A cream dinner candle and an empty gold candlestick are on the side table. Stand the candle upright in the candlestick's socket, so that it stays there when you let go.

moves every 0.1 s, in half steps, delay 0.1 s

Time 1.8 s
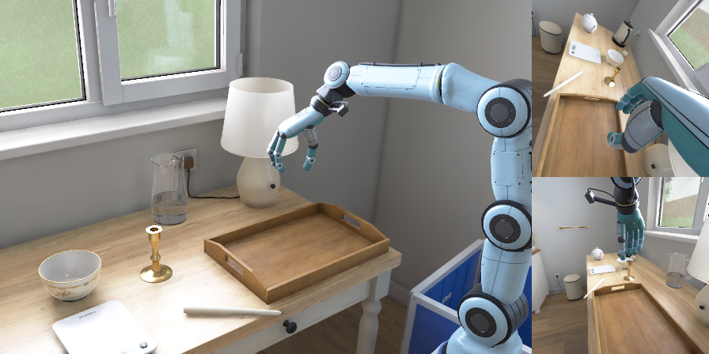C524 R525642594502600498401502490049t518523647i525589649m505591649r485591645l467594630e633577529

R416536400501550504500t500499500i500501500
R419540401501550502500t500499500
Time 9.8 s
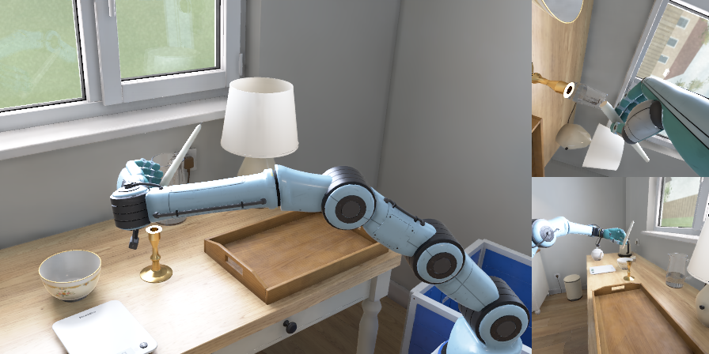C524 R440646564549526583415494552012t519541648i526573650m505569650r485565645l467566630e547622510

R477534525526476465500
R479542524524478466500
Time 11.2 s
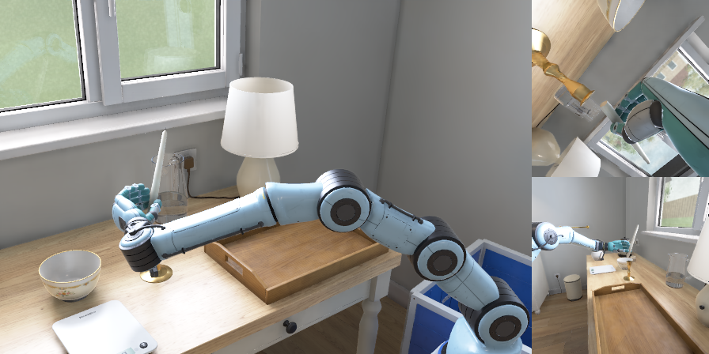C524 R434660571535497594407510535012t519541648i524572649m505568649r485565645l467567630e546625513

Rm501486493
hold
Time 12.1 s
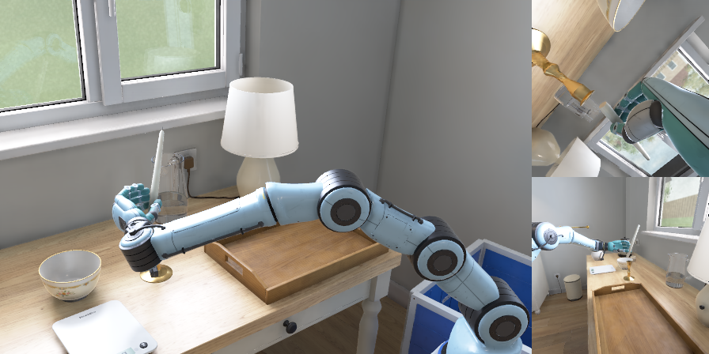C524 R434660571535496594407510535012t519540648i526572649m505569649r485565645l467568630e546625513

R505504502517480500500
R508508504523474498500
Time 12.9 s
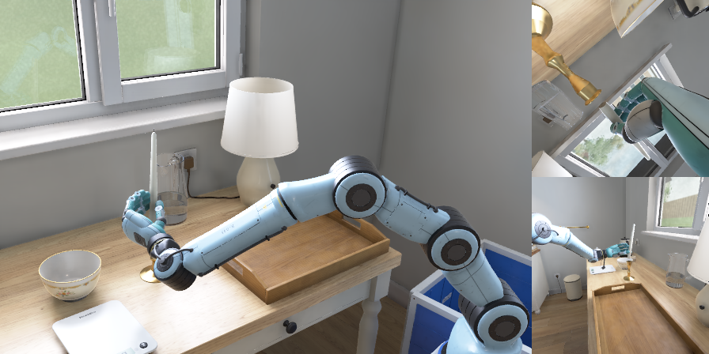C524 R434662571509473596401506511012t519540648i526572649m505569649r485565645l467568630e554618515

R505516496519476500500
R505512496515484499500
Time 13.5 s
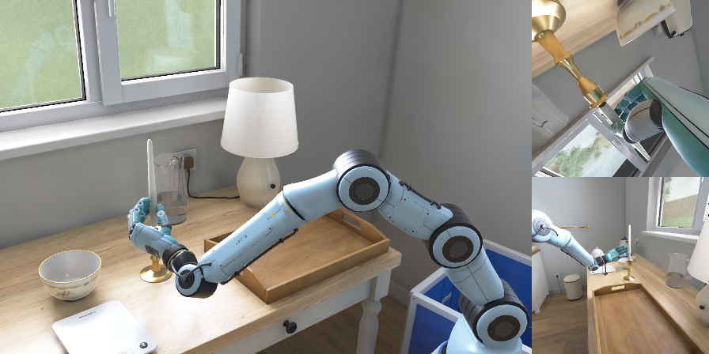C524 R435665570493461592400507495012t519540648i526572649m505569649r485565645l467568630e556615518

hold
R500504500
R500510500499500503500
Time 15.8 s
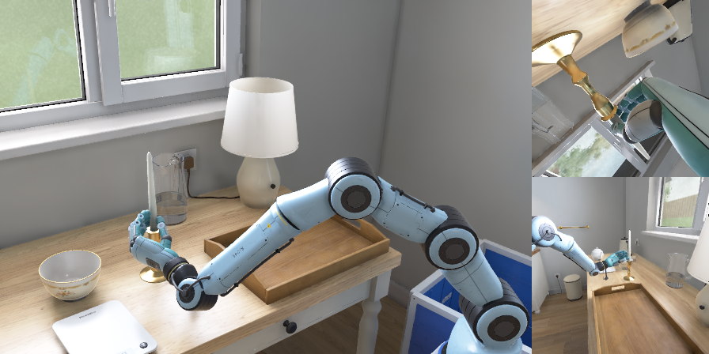C524 R434674570493460591400506495012t518540648i526572649m505569649r485565645l467568630e552620518

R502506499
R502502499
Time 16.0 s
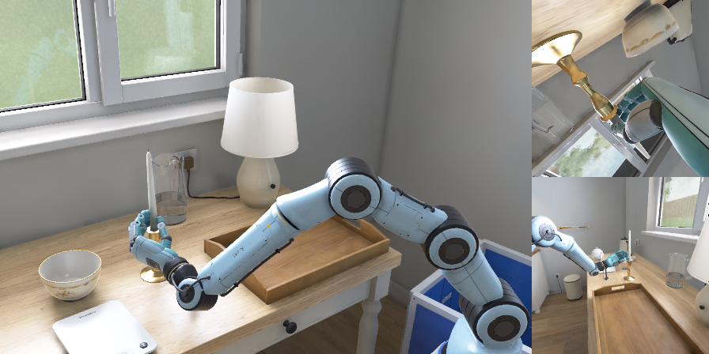C524 R434674570493460591400506495012t517540648i526571649m505569649r485565645l467568630e552620518

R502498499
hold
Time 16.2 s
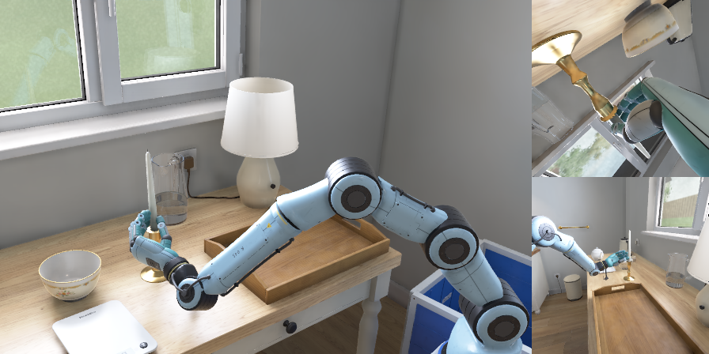C524 R435673570493460591400507495012t517540648i526571649m505569649r485565645l467568630e552620518

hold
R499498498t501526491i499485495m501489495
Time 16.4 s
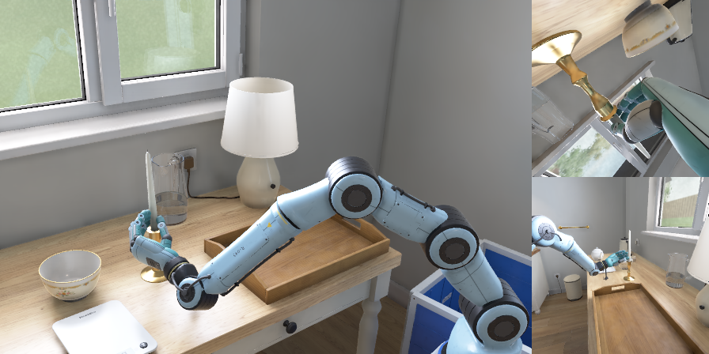C524 R435673570492460591400507495012t517540648i526571649m505569649r485565645l467568630e552620518

R499496498t500509497i500495498m500496498
Rt500499500i500501500m499500500
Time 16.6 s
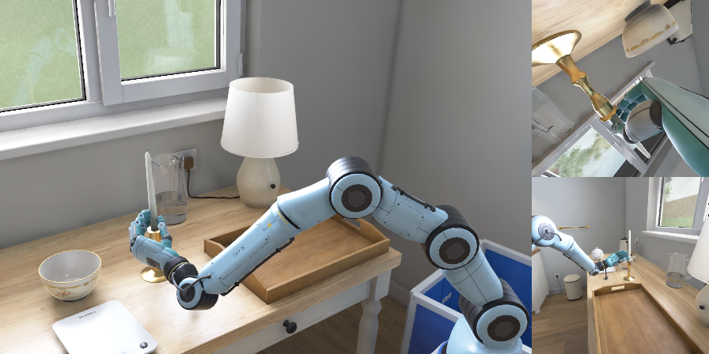C524 R435673570492460591400507495012t518540648i526572649m505569649r485565645l467568630e552620518

Rm500501500r500501500l500501500
Ri499501500m500501500r500502500l500502500
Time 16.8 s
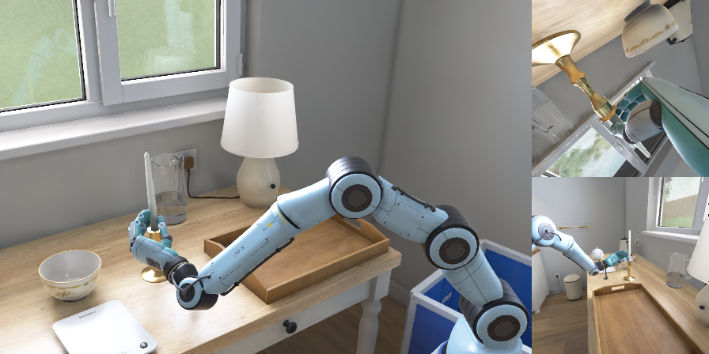C524 R435673570492460591400507495015t518538648i526572649m505570649r485565645l467568630e552620518

Rt500500499i500501500m500501500l500502500
Rt499498500i500503500m500503500r500504500l500504500
Rt499494500i500506500m500507500r500508500l500508500
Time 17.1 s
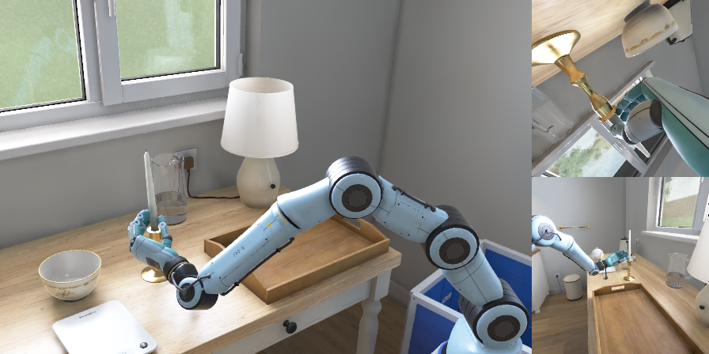C524 R435673570492460591400507495018t518537649i526574650m505571649r485566645l467570630e552620518

R501500496t499492500i499508500m500510500r500513500l500509500
R502500489t500491500i499510500m500511500r500513500l500511500
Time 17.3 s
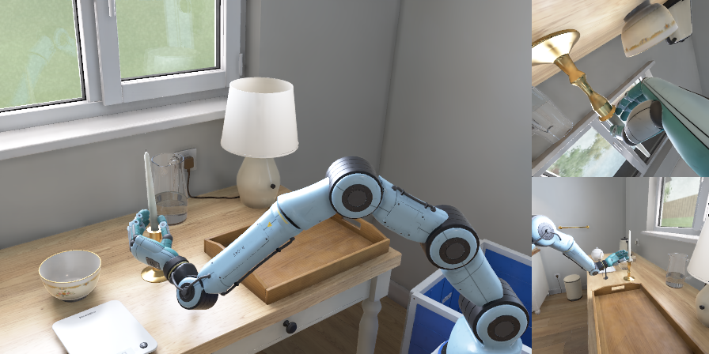C524 R435673570492460591400507495022t518535648i526576650m505574649r485570645l467573630e552620518

R503498473t501491500i500510500m500510500r500514500l501512500
R507494459t501491500i500511500m500510500r500512500l501514500
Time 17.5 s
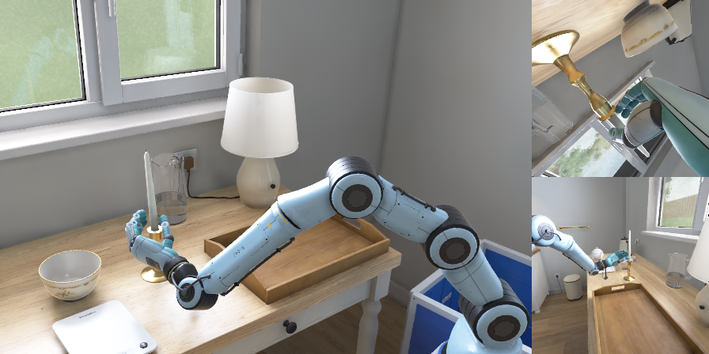C524 R435673569492460591400507495035t517529648i525582650m505581649r485579645l467580630e552620518

R512488443t500490500i500511500m500510500r500513500l500514500
R517482433t500489500i500511500m500511500r500512500l500512500
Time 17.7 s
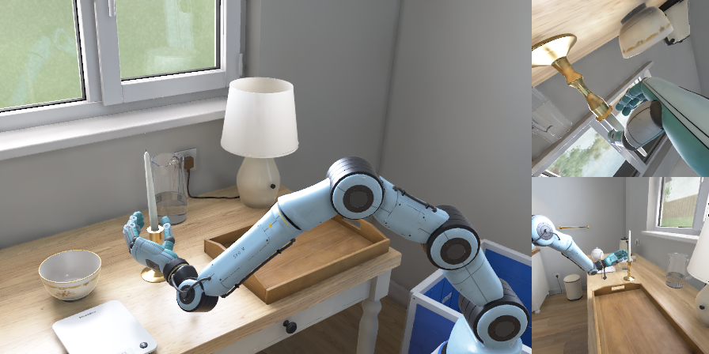C524 R435673566492460591400507495047t518524648i525589650m505587649r485587645l467589630e553619516

R521476431t500491500i500508500m500509500r500510500l500509500
R523474437i500504500
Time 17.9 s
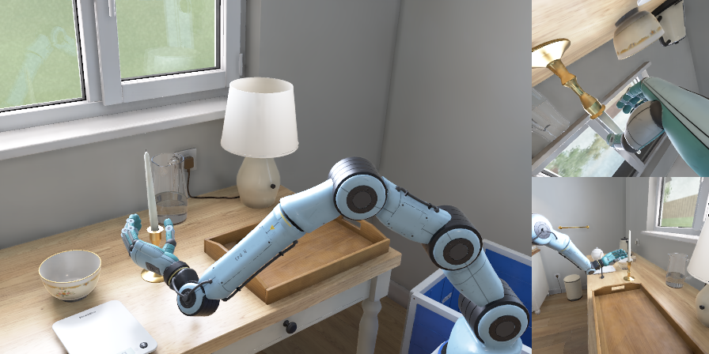C524 R436671561492460591400507495060t518517648i525597650m505594649r485595645l467598630e554618514

R520476453i500500499
R515482469
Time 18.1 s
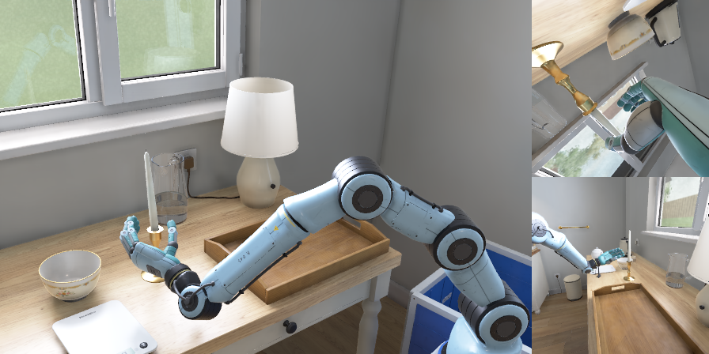C524 R438669556492460591400507495069t518513648i525600650m505599649r485600645l467602630e556616511

R509490482
hold
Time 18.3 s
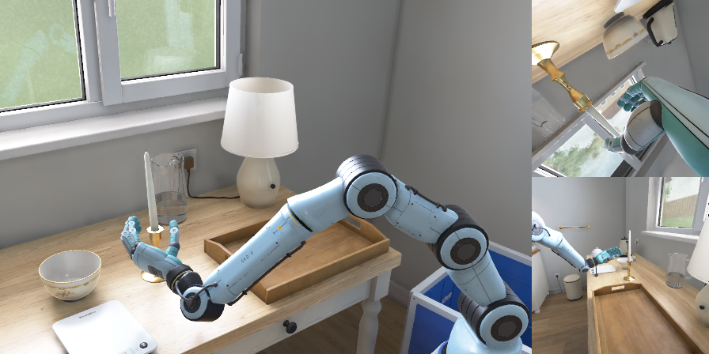C524 R439668553492460591400507495070t518512648i525599649m505599649r485601645l467602630e557615509

hold
hold
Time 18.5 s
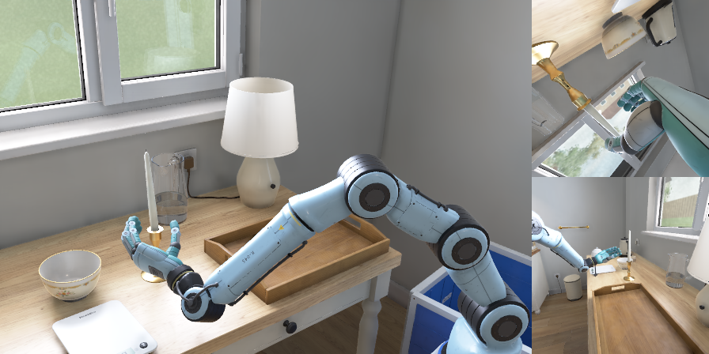C524 R440667552492460591400507495070t518512648i525599649m505599649r485601645l467602630e558614509

hold
hold
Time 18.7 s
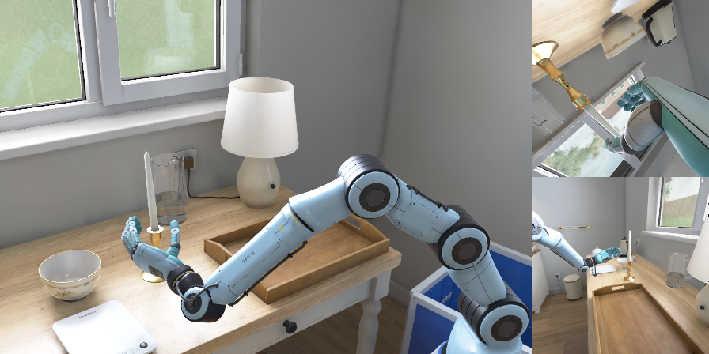C524 R440667551492460591400507495070t518512648i525599649m505599649r485601645l467602630e558614509

hold
hold
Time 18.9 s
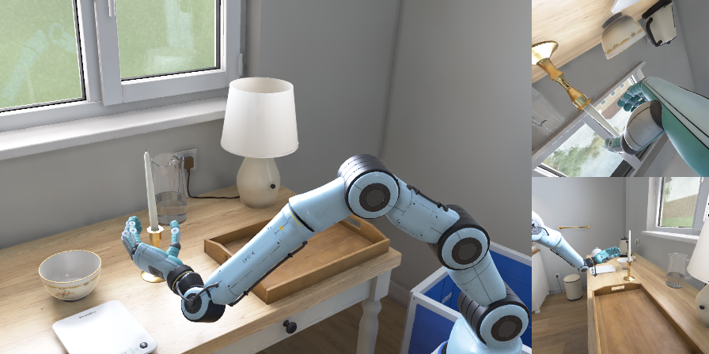C524 R440667551492460591400507495070t518512648i525599649m505599649r485601645l467602630e558615509

hold
hold
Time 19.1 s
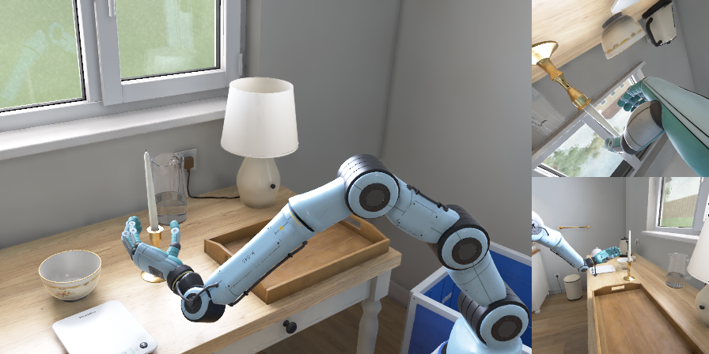C524 R440667551492460591400507495070t518512648i525599649m505599649r485601645l467602630e558615509

hold
hold
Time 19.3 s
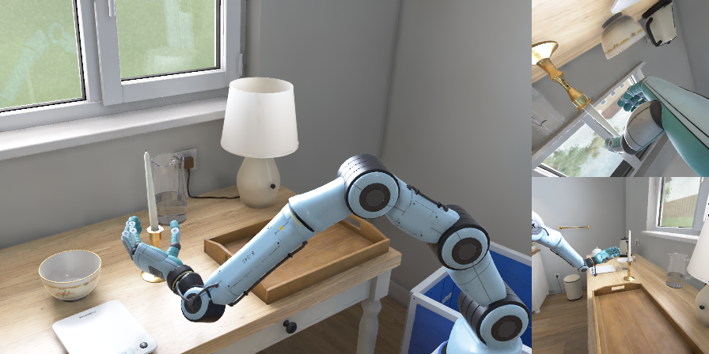C524 R440667551492460591400507495070t518512648i525599649m505599649r485601645l467602630e558615509

done
